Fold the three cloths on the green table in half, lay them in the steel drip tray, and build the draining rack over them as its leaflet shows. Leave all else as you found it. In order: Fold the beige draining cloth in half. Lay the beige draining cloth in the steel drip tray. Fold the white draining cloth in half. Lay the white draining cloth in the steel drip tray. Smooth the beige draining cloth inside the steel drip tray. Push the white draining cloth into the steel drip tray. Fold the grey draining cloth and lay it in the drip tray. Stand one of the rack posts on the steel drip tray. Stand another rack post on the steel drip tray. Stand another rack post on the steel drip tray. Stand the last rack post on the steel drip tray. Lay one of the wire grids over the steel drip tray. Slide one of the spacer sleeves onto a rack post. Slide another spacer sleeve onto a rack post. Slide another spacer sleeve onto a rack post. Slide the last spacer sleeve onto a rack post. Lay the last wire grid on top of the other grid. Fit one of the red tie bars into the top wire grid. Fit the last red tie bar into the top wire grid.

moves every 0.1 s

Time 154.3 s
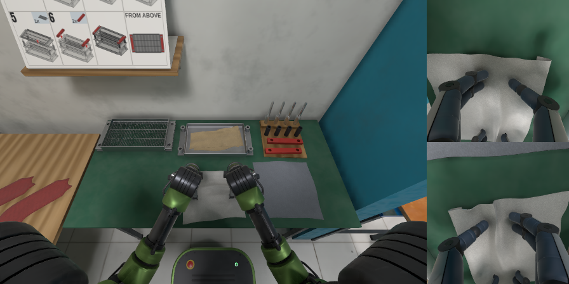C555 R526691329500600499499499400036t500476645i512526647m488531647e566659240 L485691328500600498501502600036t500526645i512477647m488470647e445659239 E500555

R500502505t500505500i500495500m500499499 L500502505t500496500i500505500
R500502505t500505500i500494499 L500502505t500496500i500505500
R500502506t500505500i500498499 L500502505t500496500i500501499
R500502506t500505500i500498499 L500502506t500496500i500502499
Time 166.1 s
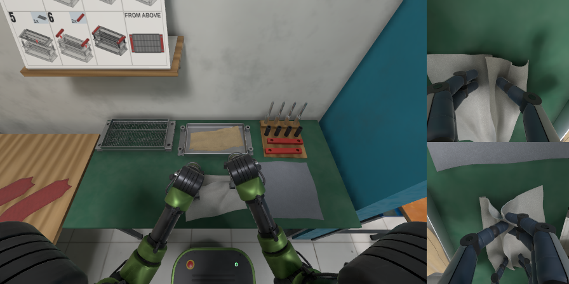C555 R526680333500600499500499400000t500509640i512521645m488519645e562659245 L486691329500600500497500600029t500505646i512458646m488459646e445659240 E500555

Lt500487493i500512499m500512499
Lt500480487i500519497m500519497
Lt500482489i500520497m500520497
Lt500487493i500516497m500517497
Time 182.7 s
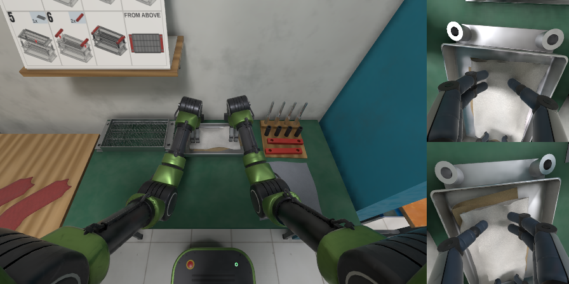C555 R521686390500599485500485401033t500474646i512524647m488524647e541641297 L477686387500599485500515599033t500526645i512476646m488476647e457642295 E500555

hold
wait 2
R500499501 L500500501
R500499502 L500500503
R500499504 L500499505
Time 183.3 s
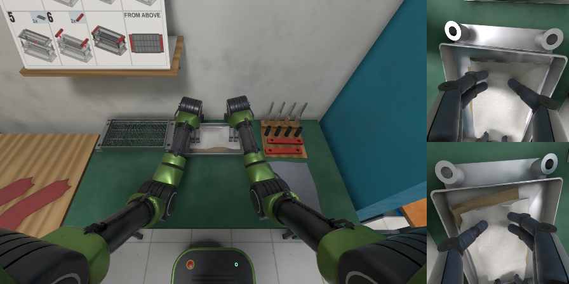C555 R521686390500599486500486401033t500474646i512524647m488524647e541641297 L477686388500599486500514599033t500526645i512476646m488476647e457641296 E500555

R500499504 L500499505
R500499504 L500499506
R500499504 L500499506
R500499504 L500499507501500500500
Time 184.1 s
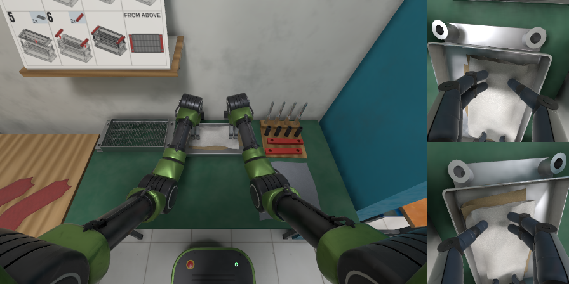C555 R521686394500599486500486401033t500474646i512524647m488524647e541638300 L477686393500599486500514599033t500526645i512476646m488476647e457639299 E500555

R500499503 L500499505
R500497502 L500497503
R500494501 L500494501
R500488500 L500489500
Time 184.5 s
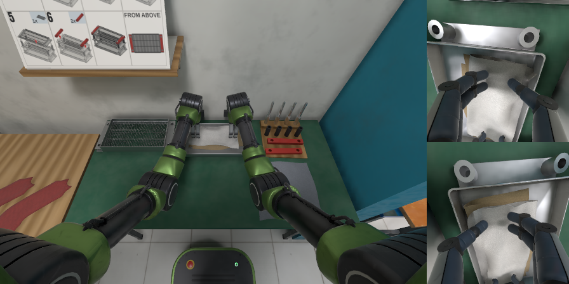C555 R521685395500599486500486401033t500474646i512524647m488524647e541638301 L477686394500599486500514599033t500526645i512476646m488476647e457637301 E500555

R500484499 L500484500
R500480499 L500480500
R500480499 L500480500
R500485500 L500485500
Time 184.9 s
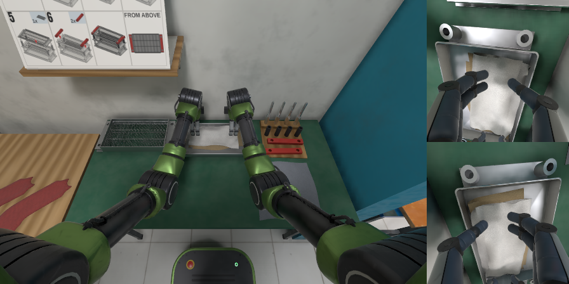C555 R521680395500599487500487401033t500474646i512524647m488524647e541637302 L477680395500599486500514599033t500526645i512476646m488476647e458637302 E500555

hold
hold
R500498499
hold
hold
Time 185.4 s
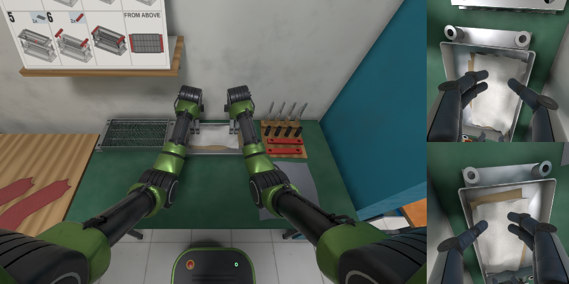C555 R521678395500599486500486401033t500474646i512524647m488524647e540637302 L477678395500599486500514599033t500526645i512476646m488476647e458636302 E500555

hold
R500499497502500500500 L500499498502500500500
R500500496505500501500 L501499497505500500500
R500501493507500500500 L501500496507500500500
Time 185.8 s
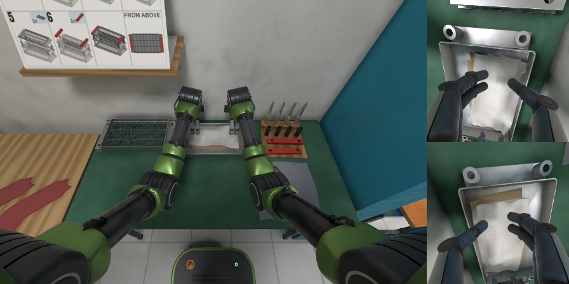C555 R521678395500599489500489401033t500474646i512524647m488524647e541638301 L477678395500599489500511599033t500526645i512476646m488476647e458637301 E500555

R500502491509500500500 L501501495509500500500
R500503489510500500500 L500503493511500500500
R500505489512500500500 L501504493512500500500
R500506488512500500500 L501506492512500500500
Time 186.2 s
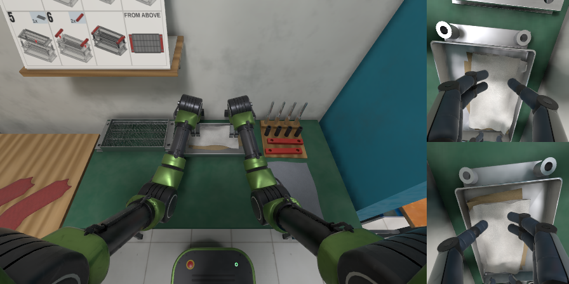C555 R521679392500600502500502400033t500474646i512524647m488524647e542644293 L478679393500600502500498600033t500526645i512476646m488476647e457642294 E500555

R500508487512500500500 L501508492512500500500
R500510487510500500500 L501510491510501500500
R500513488508500500500 L500512491508500500500
R500514490 L500514492
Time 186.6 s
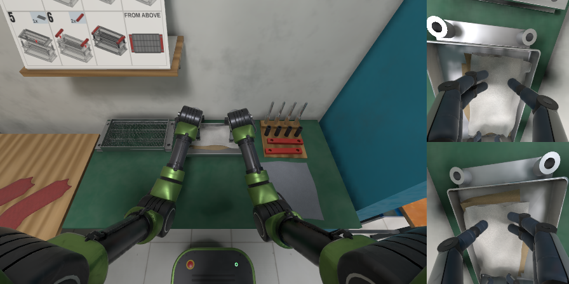C555 R521683389500599513500513401033t500474646i512524647m488524647e543649283 L478683391500599513500487599033t500526645i512476646m488476647e455647286 E500555

R500515492 L500514494
R500510494 L500510496
R500506496 L500506497
hold
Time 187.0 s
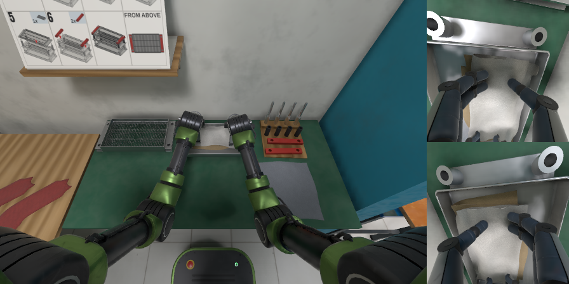C555 R521687387500599514500514401033t500474646i512524647m488524647e544651280 L478686390500599514500486599033t500526645i512476646m488476647e455649283 E500555

hold
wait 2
R500499498 L500499497
R500499497 L500499495
R500500496i500500499 L500499493
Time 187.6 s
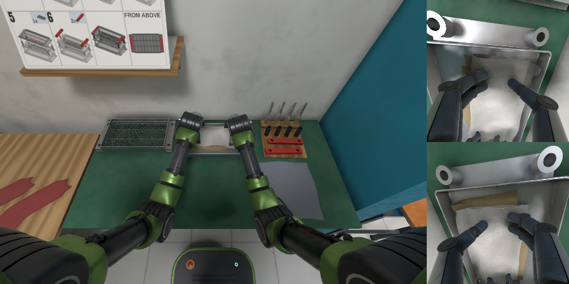C555 R521687387500599514500514401033t500474646i512524647m488524647e544651279 L478687389500599514500486599033t500526645i512476646m488476647e455649282 E500555

R500500495 L500499492
R500500494 L499499491
R500499494i500501500 L499499491
R500499494 L500499491
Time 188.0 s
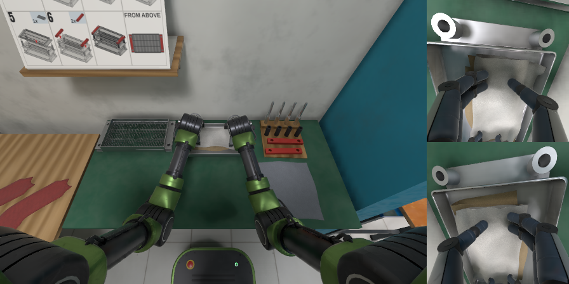C555 R521687385500599514500514401033t500474646i512524646m488524647e544651278 L478686387500599514500486599033t500526645i512476646m488476647e454650280 E500555

R500499494 L500499491
R500500494 L500499491
R500500495 L500499491
R500499495 L500500491
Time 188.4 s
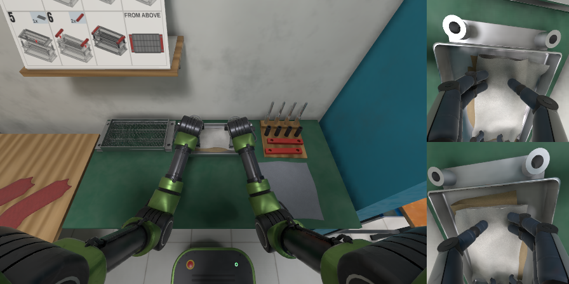C555 R521687384500599514500514401033t500474646i512524646m488524647e545652277 L478686384500599514500486599033t500526645i512476646m488476647e454651278 E500555

R500499495i500500501 L500499492
R500496496 L500497494
R500493497 L500493496
R500487498 L500487497
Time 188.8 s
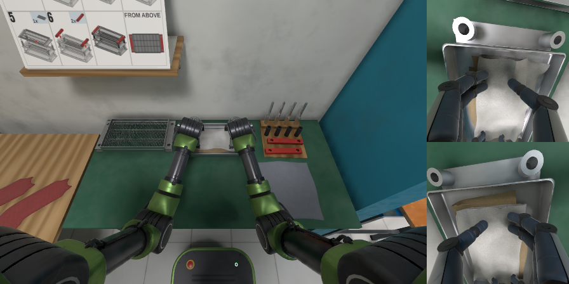C555 R521686383500599514500514401033t500474646i512524647m488524647e545652276 L478686382500599514500486599033t500526645i512476646m488476647e453652276 E500555

R500482498 L500481497
R500477497 L500477497
R500476497 L500476497
R500482497 L500483498
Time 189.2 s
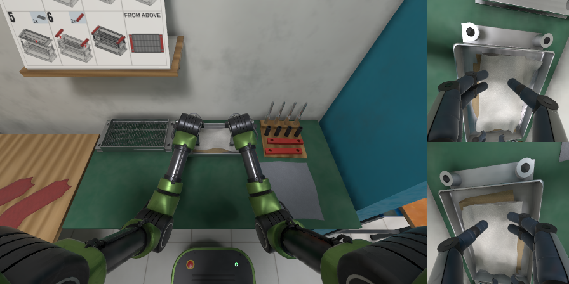C555 R522679382500599514500514401033t500474646i512524647m488524647e545652277 L478679381500599514500486599033t500526645i512476646m488476647e454652277 E500555

L500490498
hold
hold
hold
L499501500t500504500i500495500m500496500
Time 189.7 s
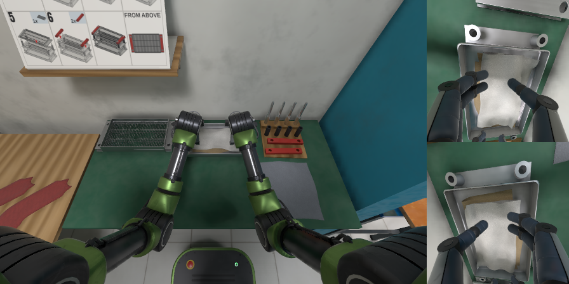C555 R522677382500599514500514401033t500474646i512524647m488524647e544652277 L478677381500599514500486599033t500526645i512476646m488476647e454651277 E500555

L497503501t500513500i500487500m500487500
L496505502499500500500t500518500i500482500m500482500
L495507502
L496508502498501500500
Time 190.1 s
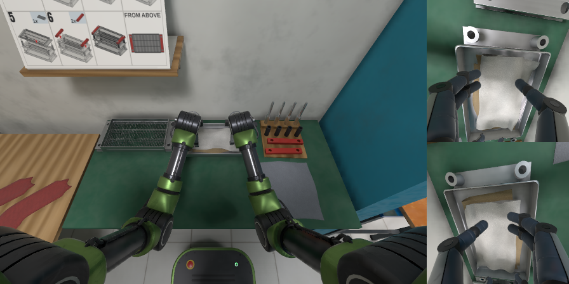C555 R522677382500599514500514401033t500474646i512524647m488524647e544652277 L477678382500599513500487599063t500541646i512461647m488461647e454651278 E500555

L496509501
L498509501498500500500
L499510500
L500510499
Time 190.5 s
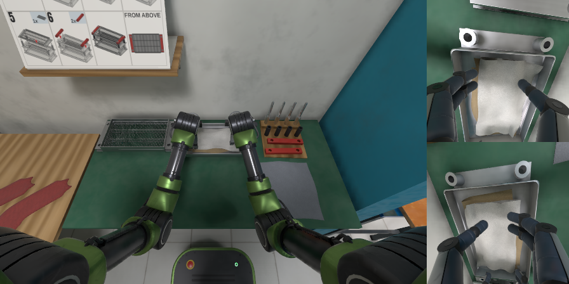C555 R522677382500599514500514401033t500474646i512524647m488524647e544652277 L476682382500599511500489599069t500544645i512457646m488457647e453651279 E500555

L500511499
L500511499
L500510499
L500508499
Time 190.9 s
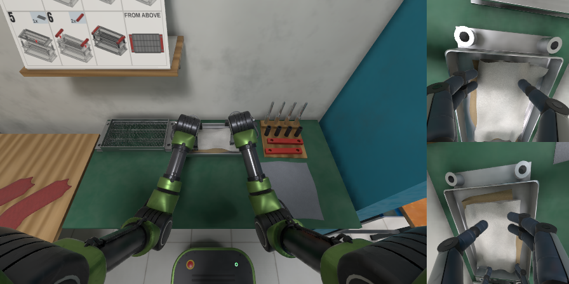C555 R522677382500599514500514401033t500474646i512524647m488524647e544652277 L476686382500599510500490599069t500544645i512457646m488457647e453651278 E500555

L500506499
L500504499
hold
hold
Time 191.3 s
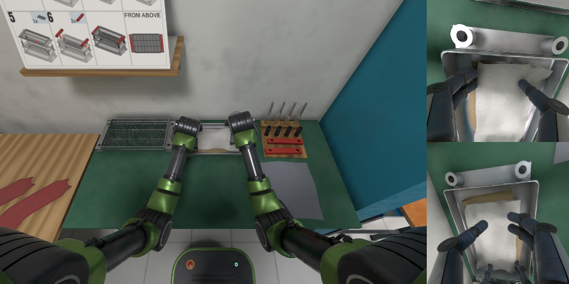C555 R522677382500599514500514401033t500474646i512524647m488524647e544652277 L476688382500599511500489599069t500544645i512457646m488457647e453651277 E500555

hold
hold
L500500499
L500501499
hold
Li500499501m500499500
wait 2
L500501501500500500500t500508500i500490500m500490500
L500501503499500500500t500515500i500480500m500484500
L500502504498500500500i500478499m500485500
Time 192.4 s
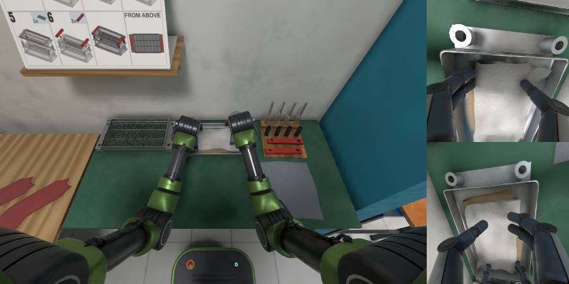C555 R522677382500599514500514401033t500474646i512524647m488524647e544652278 L476687383500600510500490600082t500550646i512451647m488451647e453651279 E500555

L500502503i500481498m500488499
L500502503498500500500i500488498m500493499
L500502503m500495500
L500501504499500500500i500499500
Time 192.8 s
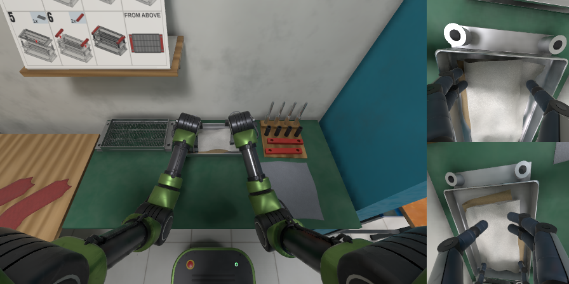C555 R522677382500599514500514401033t500474646i512524647m488524647e544652277 L476688384500600507500493600105t500559646i512433646m488440646e454650281 E500555

L500501504499500500500i500507501
L500501503499500500500i500509501m500500501
L499501503499500500500i500508501m500502500
Lm500504501
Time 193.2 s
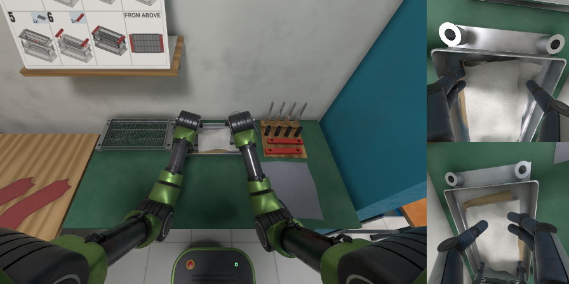C555 R522677382500599514500514401033t500474646i512524647m488524647e544652278 L476688386500600505501495600103t500559646i512439646m488437646e454649283 E500555

Li500503501
Li500503501m500504501
Lm500505500
Lm500505500
Li500502500m500505500
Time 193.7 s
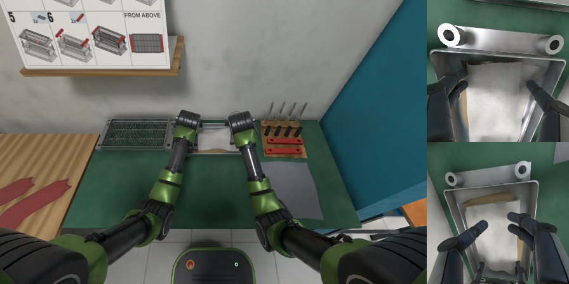C555 R522677382500599514500514401033t500474646i512524647m488524647e544652278 L476688386500600504501496600100t500559646i512442647m488441646e454649284 E500555

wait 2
Lm500502501
Lm500501501
L500498499
L500493498i500500499
L500489497i500499500
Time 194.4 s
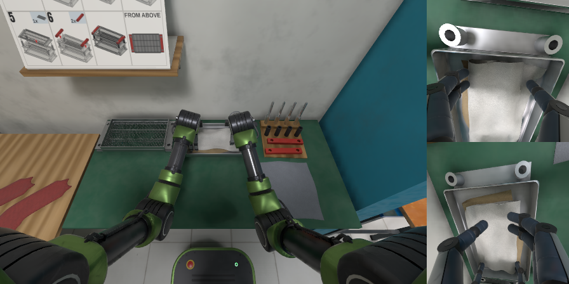C555 R522677382500599514500514401033t500474646i512524647m488524647e544652277 L476688386500600504500496600098t500559646i512443647m488443647e454649284 E500555

L500485497m500499500
L500487497
hold
hold
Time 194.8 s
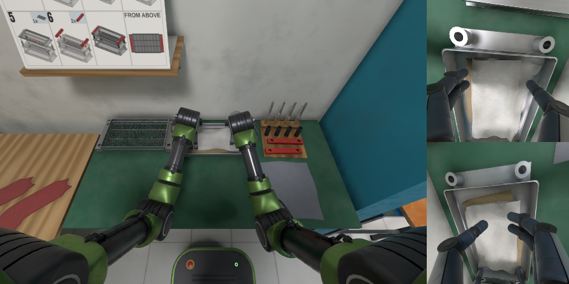C555 R522677382500599514500514401033t500474646i512524647m488524647e544652277 L476684385500600505500495600099t500559646i512442647m488443647e454649284 E500555

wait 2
Lm500499500
Lt500496500i500504500m500503500
L500498497t500488500i500512500m500511500
L500498495t500488500
L500498493499500500500t500494500i500503500m500504500
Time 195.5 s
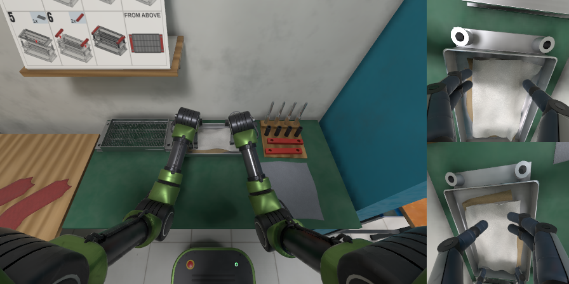C555 R522677382500599514500514401033t500474646i512524647m488524647e544652277 L476683385500600505500495600082t500550646i512451647m488450647e454649283 E500555

L500498491t500493500i500505500m500505500
L501498491t500497500m500503500
L501499492t500494500i500505500m500505500
Lt500484498i500512499m500512499
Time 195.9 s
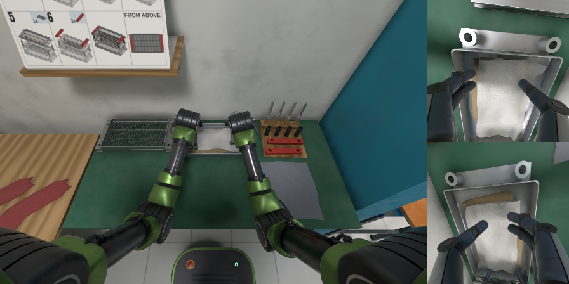C555 R522677382500599514500514401033t500474646i512524647m488524647e544652277 L476683382500600504500496600073t500545646i512455647m488454647e454650281 E500555

L500499497t500501500i500501500m500501500
hold
hold
hold
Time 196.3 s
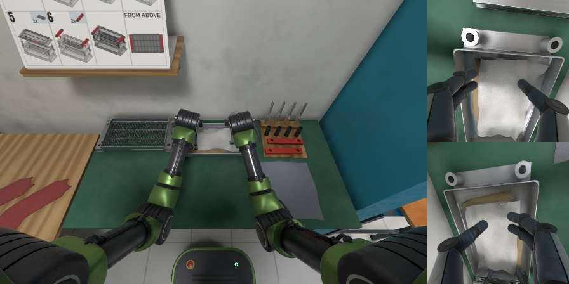C555 R522677382500599514500514401033t500474646i512524647m488524647e544652277 L476683382500600504500496600070t500544646i512457647m488456647e454650281 E500555

hold
hold
L500501499
L500504499
L500507499500499500500
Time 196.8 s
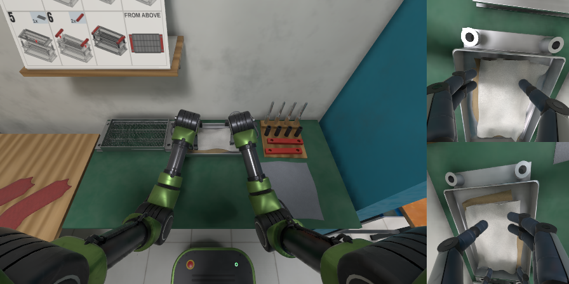C555 R522677382500599514500514401033t500474646i512524647m488524647e544652277 L476684382500600504500496600072t500545646i512456647m488456647e454650281 E500555

L500508499
L500509499
L500509499
L499508499
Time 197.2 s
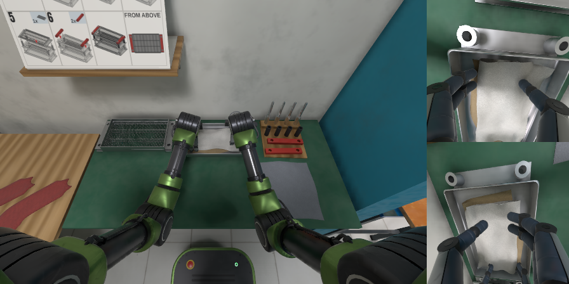C555 R522677382500599514500514401033t500474646i512524647m488524647e544652277 L476687382500600504500496600072t500545646i512456647m488456647e454650280 E500555

L499507499
hold
L500502499
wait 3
L500501501t500509500i500490500m500491500
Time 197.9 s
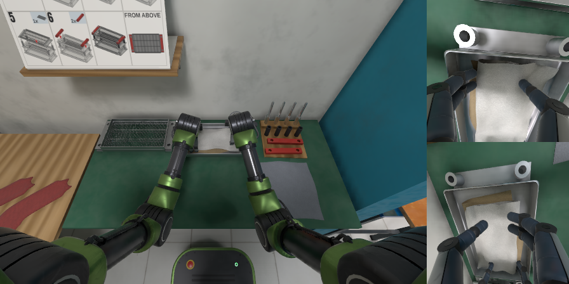C555 R522677382500599514500514401033t500474646i512524647m488524647e544652278 L476688382500600504500496600072t500545646i512456647m488456647e454650280 E500555

L500501503499500500500t500519499i500481499m500481499
L500501504t500521499i500479499m500479499
L500501504498500500500t500511499i500482498m500482498
L500501503t500501500i500489498
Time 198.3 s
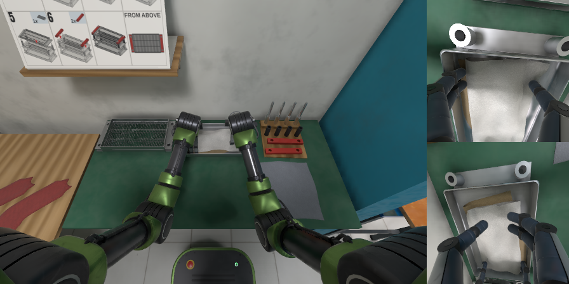C555 R521677382500599514500514401033t500474646i512524647m488524647e544652277 L476689383500600502500498600111t500565645i512436646m488436646e454649282 E500555

L500500504t500496501i500495499
L500499503t500496501i500500501m500502501
L500499503t500487502i500513503m500514503
L500499503t500478502i500522504m500522504
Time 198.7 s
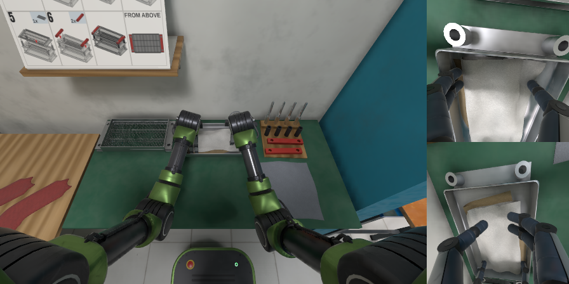C555 R522677382500599514500514401033t500474646i512524647m488524647e544652277 L476689384500600501500499600107t500559646i512433646m488435646e454649284 E500555

L500499503t500475500i500525503m500523503
Lt500484499i500518501m500517501
Lt500493498i500512499m500512499
Lt500495498i500511498m500511498
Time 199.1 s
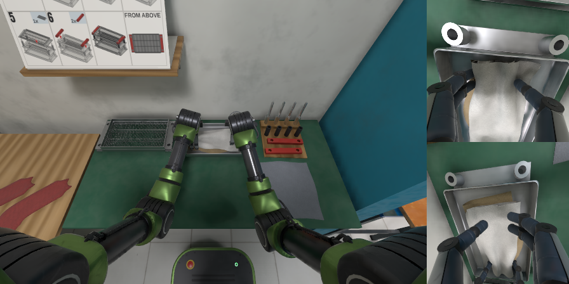C555 R521677382500599514500514401033t500474646i512524647m488524647e544652278 L476688386500600501500499600063t500536646i512456648m488455648e454648285 E500555

Lm500509498
Li500507499m500508499
Lt500497500
Lt500498500i500503500
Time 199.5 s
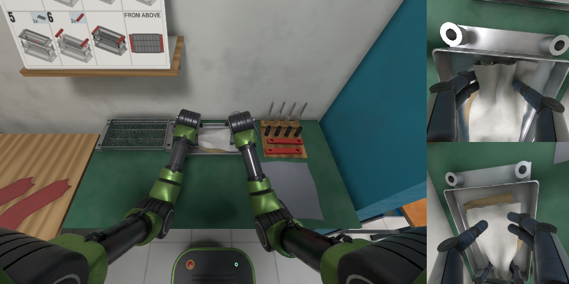C555 R522677382500599514500514401033t500474646i512524647m488524647e544652277 L476689385500600501500499600052t500533645i512464647m488464646e454648285 E500555

hold
Li500502500m500502500
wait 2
Lt500500501
Lt500504501i500497500m500497500
Lt500511501i500490501m500491501
Lt500516500i500486500m500487500
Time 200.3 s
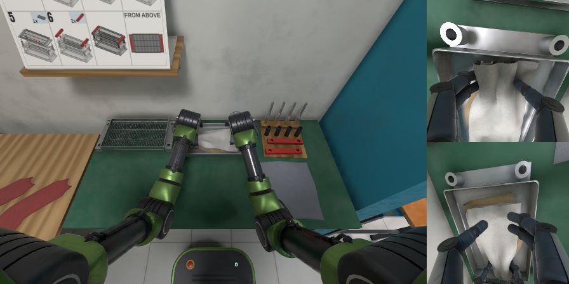C555 R522677382500599514500514401033t500474646i512524647m488524647e544652277 L476689385500600501500499600058t500538646i512462647m488462647e454648285 E500555

Li500487500m500487500
Li500489499m500490499
Lm500493500
Li500495500m500495500
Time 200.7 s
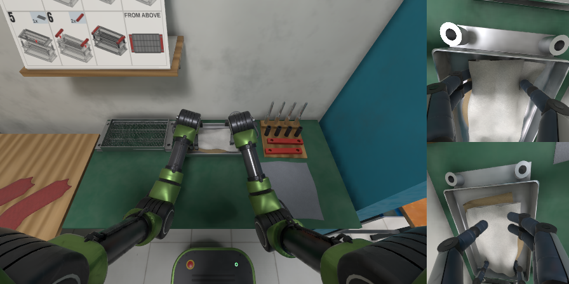C555 R522677382500599514500514401033t500474646i512524647m488524647e544652277 L476689385500600501500499600080t500548646i512451646m488451646e454648285 E500555

Li500497500
Li500501500
Lm500500499
Li500503500m500501500
Lm500502500
hold
Li500502501m500502501
Li500502501m500503501
hold
Li500502500m500503500
Li500502500
Lt500510500i500492500m500492500
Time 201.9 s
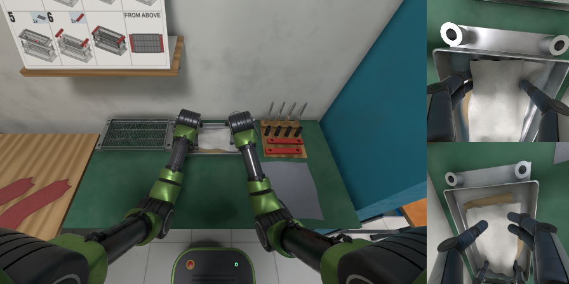C555 R522677382500599514500514401033t500474646i512524647m488524647e544652277 L476689385500600501500499600079t500548646i512453647m488452647e454648285 E500555

Lt500514500i500485500m500485500
Li500483499m500483499
Li500486499m500486499
Li500491499
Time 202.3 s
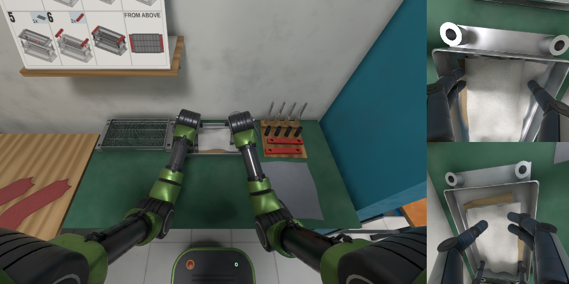C555 R522677382500599514500514401033t500474646i512524647m488524647e544652277 L476689385500600501500499600107t500561646i512437647m488436646e454648285 E500555

Li500495499m500501500
Li500499499m500505500
Li500501500
Li500503500m500503500
Li500504500m500502500
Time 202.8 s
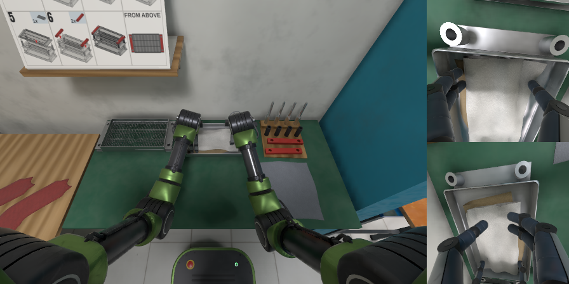C555 R522677382500599514500514401033t500474646i512524647m488524647e544652277 L476689385500600501500499600109t500562646i512434646m488438646e454648284 E500555

Li500504500
Li500504501
hold
hold
L500495499i500502501
